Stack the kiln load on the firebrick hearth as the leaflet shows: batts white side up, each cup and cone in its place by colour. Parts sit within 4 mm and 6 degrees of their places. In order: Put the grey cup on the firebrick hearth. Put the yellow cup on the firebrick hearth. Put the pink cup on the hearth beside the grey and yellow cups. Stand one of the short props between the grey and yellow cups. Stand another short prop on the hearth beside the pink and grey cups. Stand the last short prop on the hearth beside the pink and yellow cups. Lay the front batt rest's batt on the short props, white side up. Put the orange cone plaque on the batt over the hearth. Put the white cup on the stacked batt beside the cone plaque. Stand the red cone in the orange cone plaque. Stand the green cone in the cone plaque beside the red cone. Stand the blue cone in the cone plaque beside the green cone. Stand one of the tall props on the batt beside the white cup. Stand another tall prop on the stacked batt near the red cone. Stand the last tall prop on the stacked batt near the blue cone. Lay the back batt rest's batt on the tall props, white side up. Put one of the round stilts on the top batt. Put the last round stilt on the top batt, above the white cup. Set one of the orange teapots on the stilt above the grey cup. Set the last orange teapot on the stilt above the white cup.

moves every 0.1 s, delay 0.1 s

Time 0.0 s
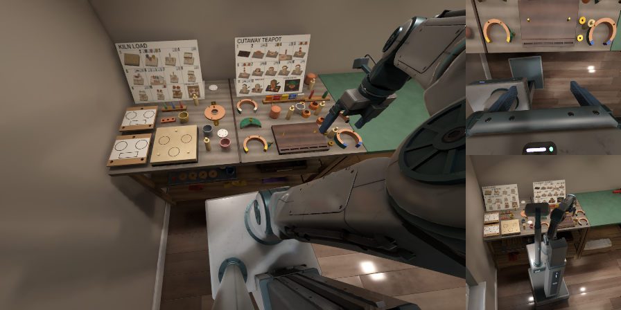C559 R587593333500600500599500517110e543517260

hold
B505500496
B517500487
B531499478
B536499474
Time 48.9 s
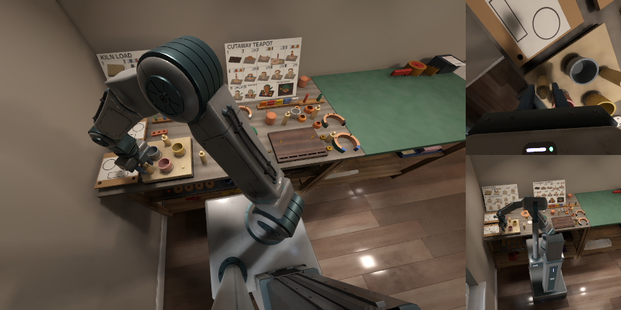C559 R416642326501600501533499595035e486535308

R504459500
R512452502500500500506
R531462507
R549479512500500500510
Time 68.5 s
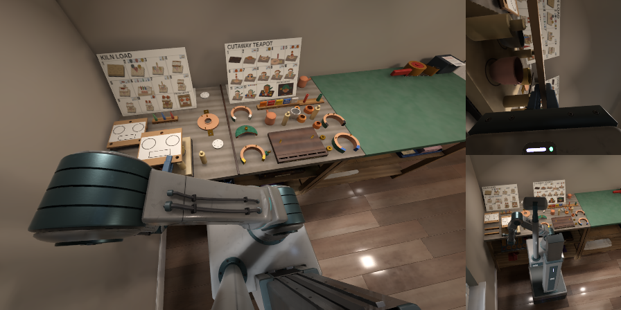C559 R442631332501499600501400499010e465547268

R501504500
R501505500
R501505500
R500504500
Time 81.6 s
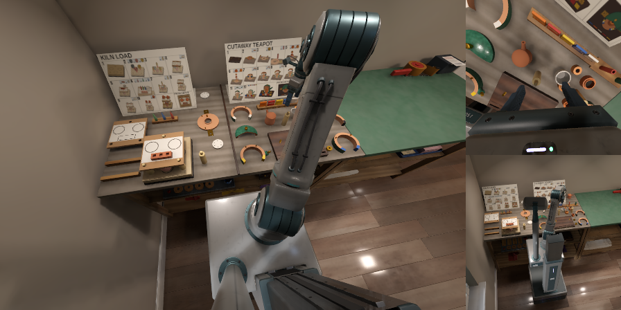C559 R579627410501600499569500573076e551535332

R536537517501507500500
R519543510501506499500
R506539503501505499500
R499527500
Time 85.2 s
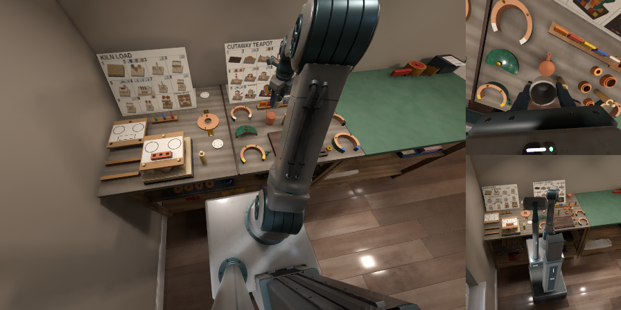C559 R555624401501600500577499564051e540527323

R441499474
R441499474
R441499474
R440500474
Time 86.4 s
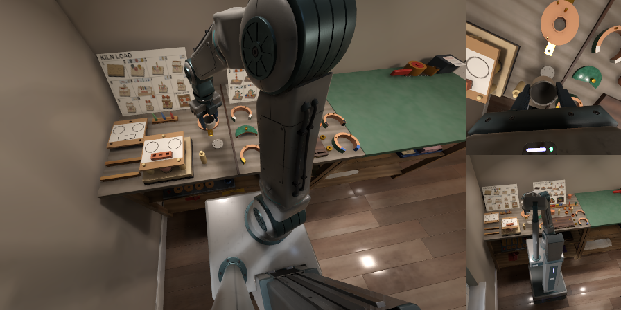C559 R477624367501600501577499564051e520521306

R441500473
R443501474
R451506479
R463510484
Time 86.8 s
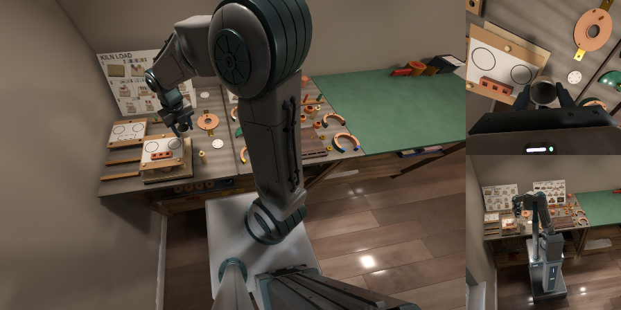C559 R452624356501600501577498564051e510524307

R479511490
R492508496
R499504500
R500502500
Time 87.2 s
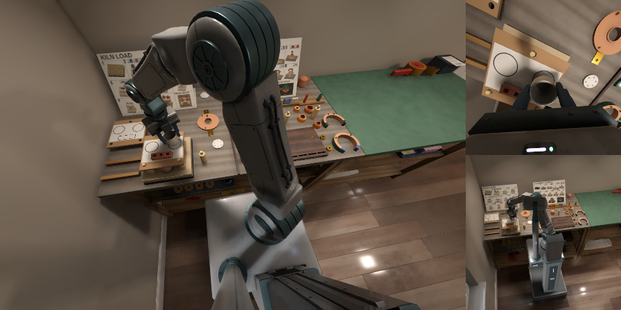C559 R441628351501600501577499564051e504527309

hold
R501501500
hold
hold
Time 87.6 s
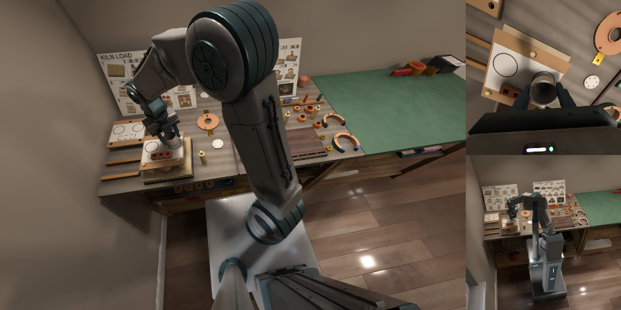C559 R441629351501600501577499564051e504527309

hold
R501504499
R501508499500500499500
R501508499
R500505500
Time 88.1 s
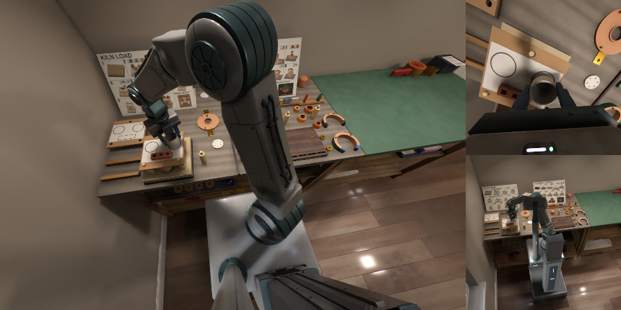C559 R442630351501600501577499564051e503527310

hold
R500501500500500500510
hold
R500501500
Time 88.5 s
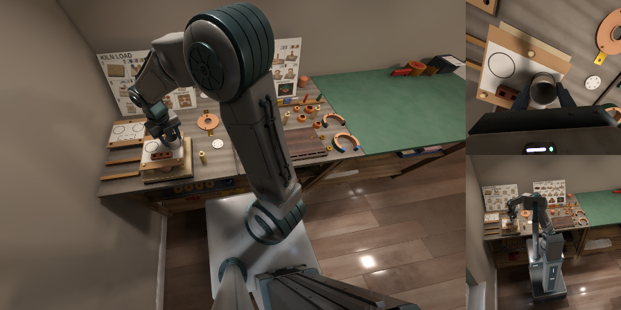C559 R442632351502600501577498564061e503528310

hold
hold
hold
R500492500
R500485500
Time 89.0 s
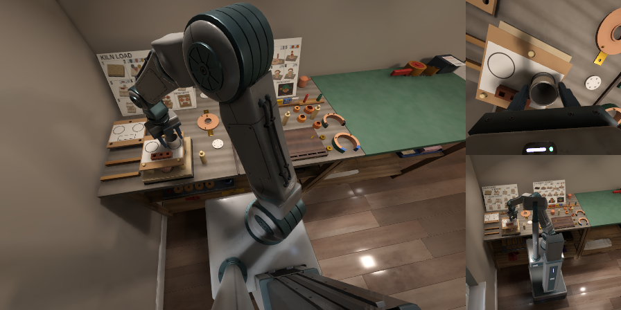C559 R442632351502600501577498564061e503528310

R500478500
R500476502
R495474515501503501500
R490478529502507502491
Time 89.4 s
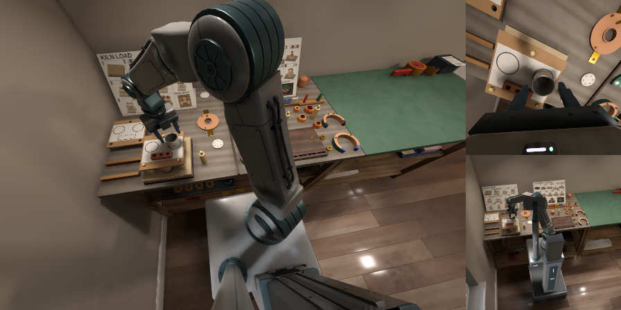C559 R441624351502600501577498564061e505526308

R484493544502510502500
R481508553503512502491
R480518557504514503500
R481522556505515503492
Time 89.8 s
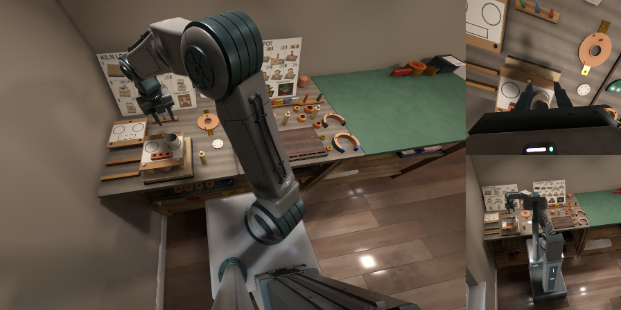C559 R435620368499600504585499553043e500531316

R482525555505515503500
R481527554506515503500
R482528553506515502500
R483528550505513502500
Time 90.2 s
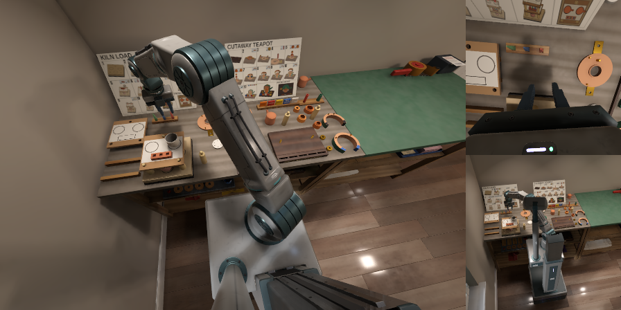C559 R426631394497599512595499531035e490544328

R486527542504510502500
R490524531503507501500
R494516517502504501500
R497509507
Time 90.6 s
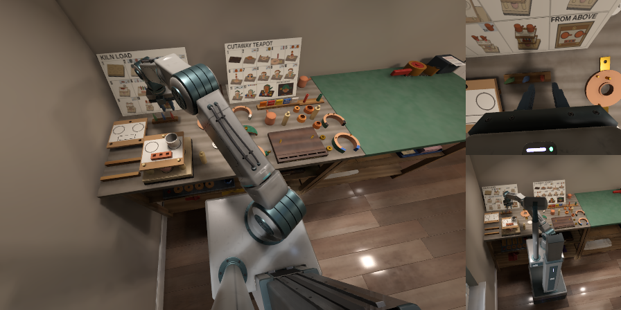C559 R421641410498599517598499518035e481561338

R499504502
R500502501
hold
hold
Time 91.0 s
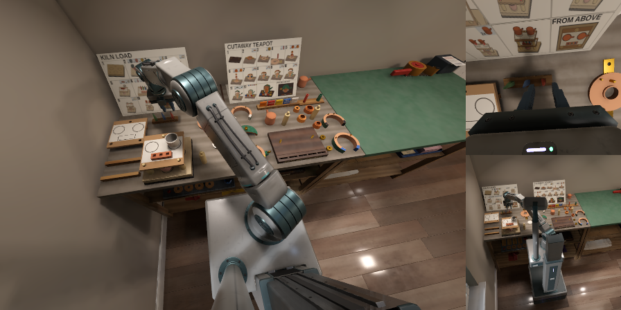C559 R421643411497598517599500517035e480564339

hold
R499512500500501500500
R499524501500501499500
R500530501
R500526500
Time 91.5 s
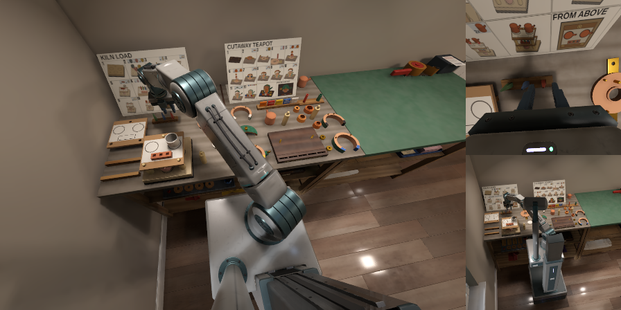C559 R420648411498598517599499516035e479566340

R501518499
R500510500
R500504500
hold
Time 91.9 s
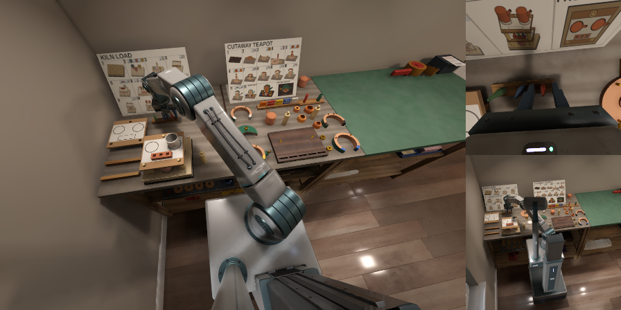C559 R420656411498598517599499516035e478569341

hold
R500500500500500500473
hold
hold
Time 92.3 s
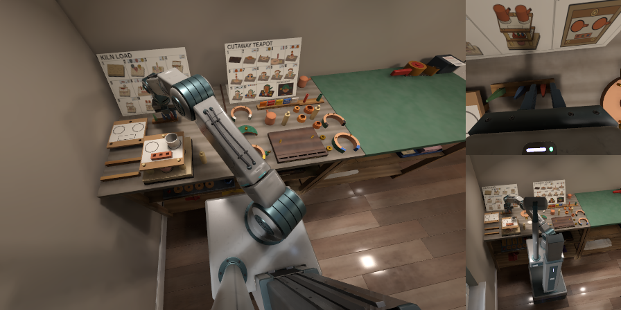C559 R420656411498598517599499516012e478569341

R501500500500500500496
hold
hold
hold
R500488500
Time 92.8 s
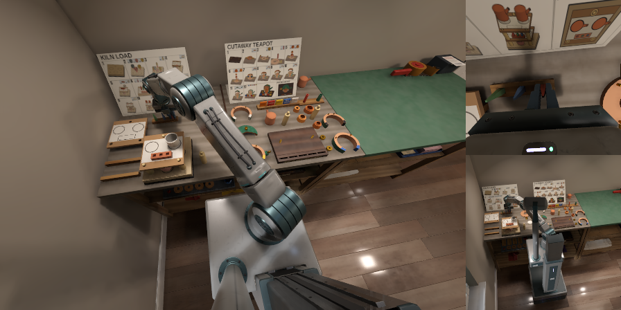C559 R420656411498598517599499516010e478569341

R500475499
R500460493
R500453484
R501453469
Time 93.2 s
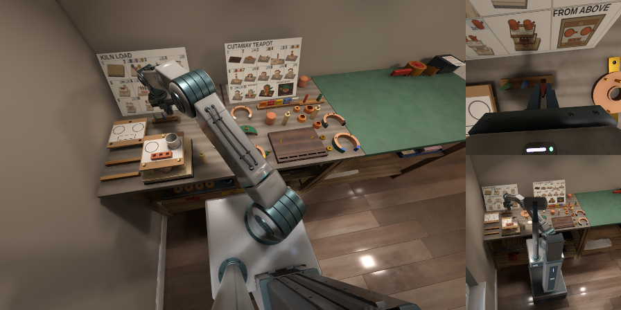C559 R420644409498598518599499516010e479565339

R503459456
R504468446
R504476441
R504483438
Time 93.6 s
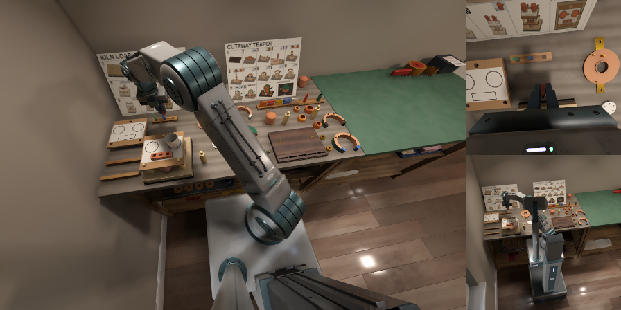C559 R422629390498598518599499516010e484547326

R504487436
R504490435
R504493435
R504496435
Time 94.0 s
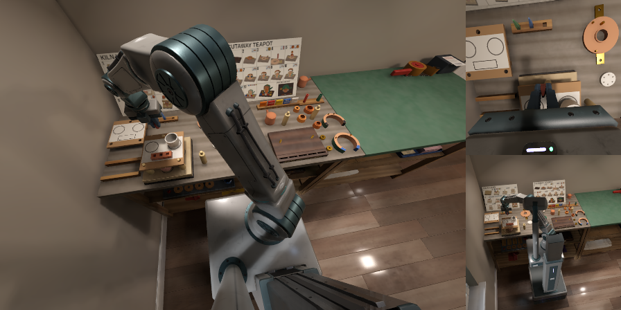C559 R423624367498598518599499516010e490533310

R504499437
R504504447
R503509459
R502511477500500500500
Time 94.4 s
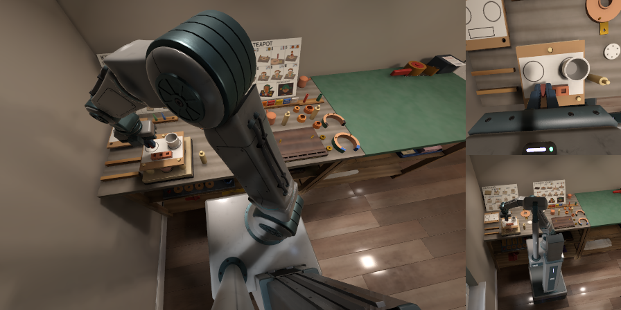C559 R425624339498598518599499516010e496526298

R501509490
R500505498
R500503499
hold
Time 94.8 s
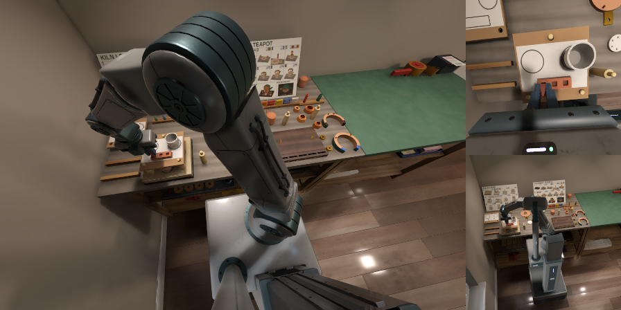C559 R425628335498598518599499516010e496526295

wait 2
R500501500
R500503500
R500505500500501500500
R500506500
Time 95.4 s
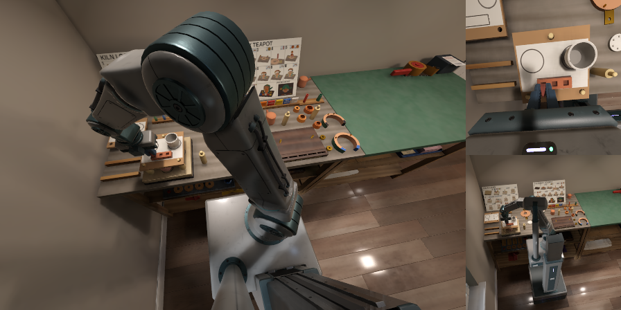C559 R425629334498598518599499516010e495526295

R500506500
R500506500
R500506500
R501505500
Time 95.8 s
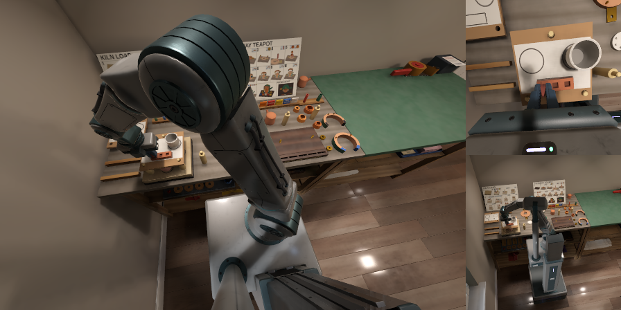C559 R425631334498598518599500515010e494527296

R501503500
R500500500
hold
hold
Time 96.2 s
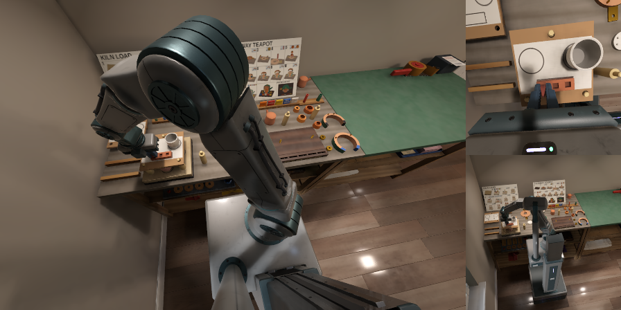C559 R425632334497598518599500515010e494527296

hold
hold
hold
R501500500500500500510
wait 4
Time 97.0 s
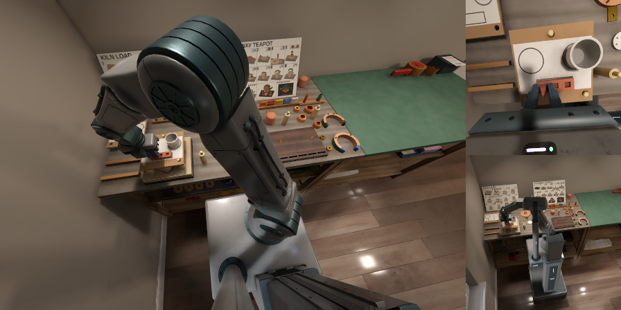C559 R425632334498598518599499515020e494527296

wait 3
R500483500
R499466501
R498453506
R494453514501500500505
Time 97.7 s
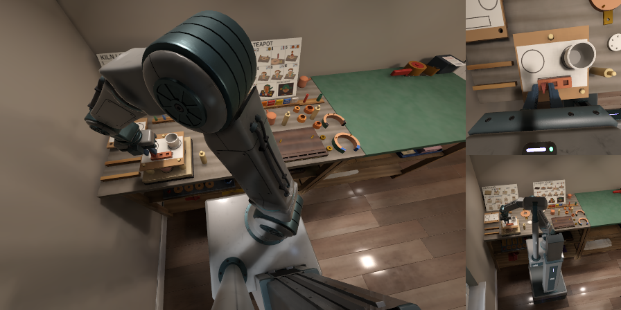C559 R425625335498598518599500515020e497525295

R488470531502499500500
R483493546502499500506
R480510556502500500500
R480517557503500501504
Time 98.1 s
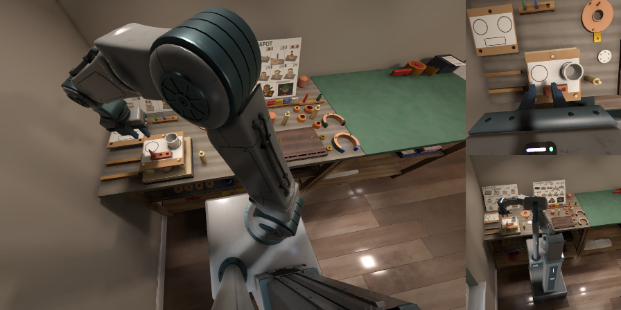C559 R420612346497598520599499516031e496527298

R480518556504500501500
R480519555
R479519556503499501500
R480519556504499501500
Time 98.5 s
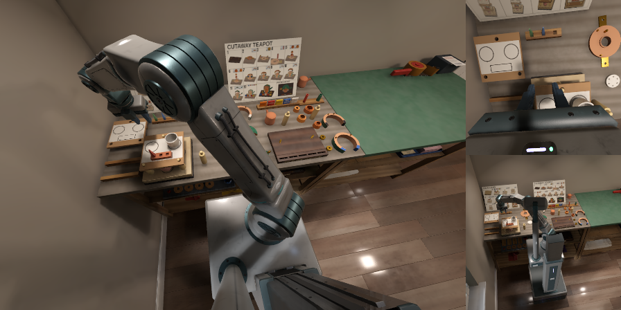C559 R412619370497597523599499516035e484538311

R480519555504500501500
R480520555503500501500
R481525553503499501500
R484530547503499501500
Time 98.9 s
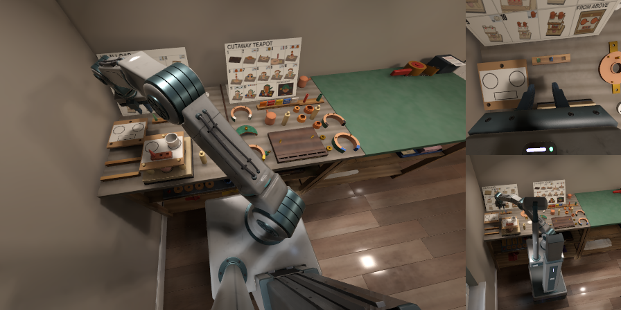C559 R403626393497596527599499516035e474555325

R489533532
R493531517502500501500
R497522507
R499512502
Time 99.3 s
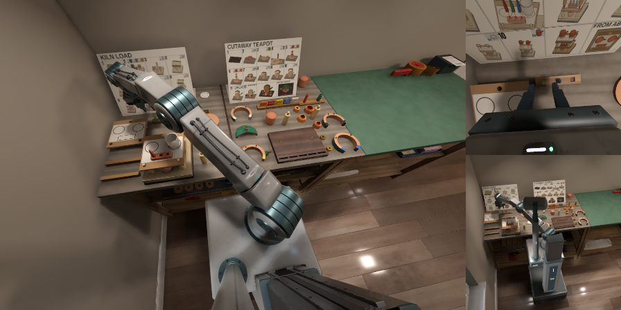C559 R398639407496595530599499517035e468574334

R500505501
R500502500
hold
hold
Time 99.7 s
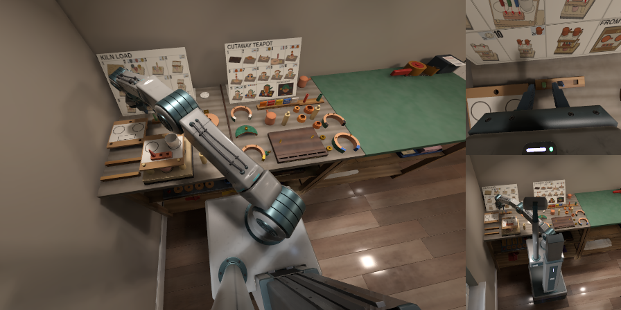C559 R398643408495595531599499517035e467576334

R500500500
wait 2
R501511500500501500500
R501523500
R500528500
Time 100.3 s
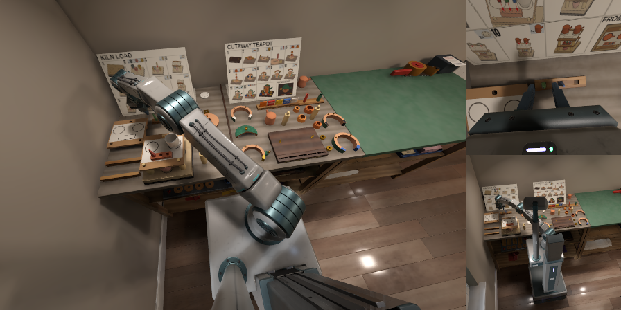C559 R398646408496595531599499516035e467576335

R500525500
R501517499
R500510500
hold
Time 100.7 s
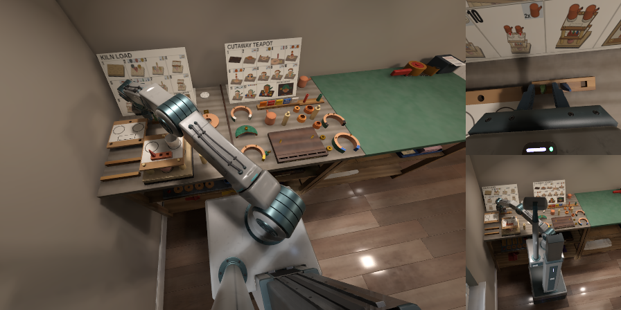C559 R398655408496595531599499516035e466580335

hold
R500500500500500500472
hold
hold
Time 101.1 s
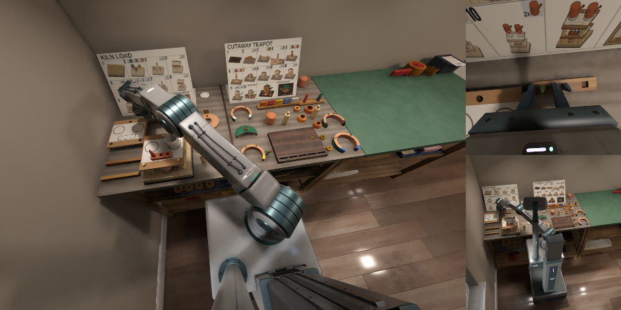C559 R398656408496595531599499516021e466580335

hold
hold
R501499500500500500496
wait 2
R500500500
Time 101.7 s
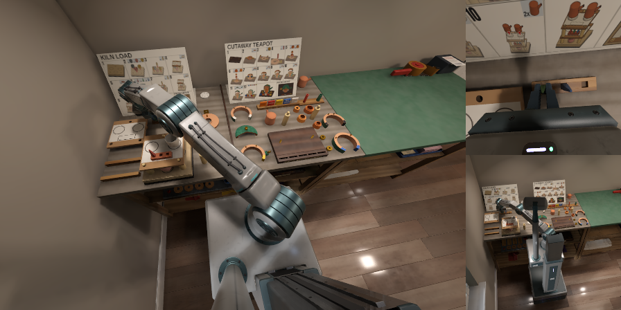C559 R398655408496595531599499516010e466580335

R500498500
R500489500
R501477498500499500500
R505466487500493500500
R511462473500486500500
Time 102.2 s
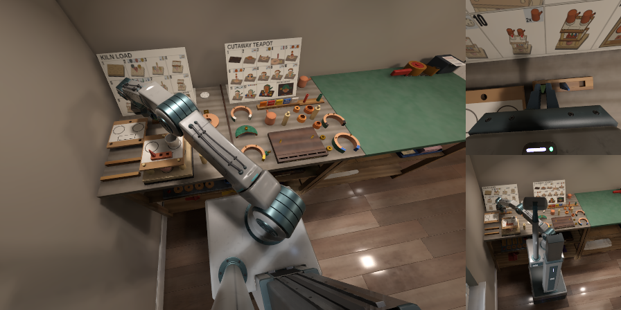C559 R398651408496595531599499517010e467578335

R518463459500480500500
R523467451500475500500
R524470448499472500500
R524471447499470500500
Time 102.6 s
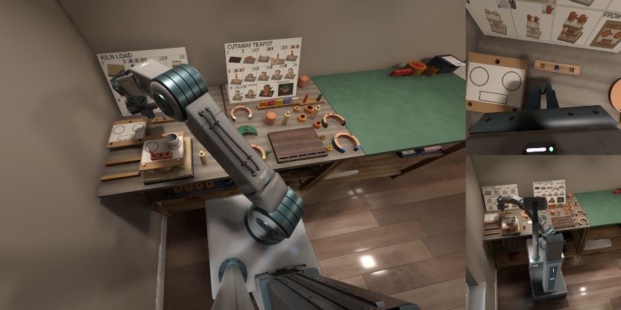C559 R405636392487595529590499543010e478552326

R523472448499468500500
R523473448500467499500
R523473449500467499500
R523473448499468500500
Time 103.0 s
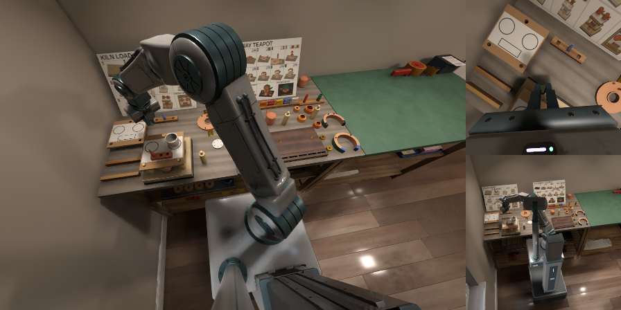C559 R415625370476595521562499579010e497533317

R523472448499468500500
R524475447499468500500
R523491449499470499500
R521511456499473499500
